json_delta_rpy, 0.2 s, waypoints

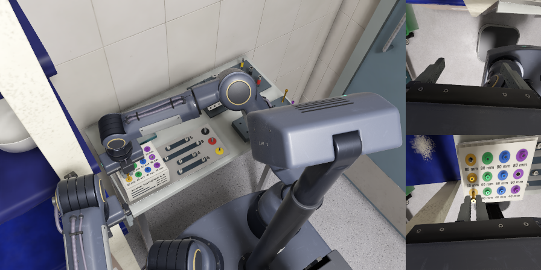R 376 192 997, 0 0 -100, 1 -100 0, 9. L 191 313 1123, 0 0 -100, 0 -100 0, 110. Base. Camera -126 276 1944, 45 -31 -84, -52 -85 4

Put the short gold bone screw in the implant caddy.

{"right": {"position": {"x": 0.7, "y": 0.0, "z": -19.8}, "grip": 0.00}, "left": {"position": {"x": 0.1, "y": -0.1, "z": 0.0}, "rotation": {"roll": 0.1, "pitch": -0.1, "yaw": 0.0}}}
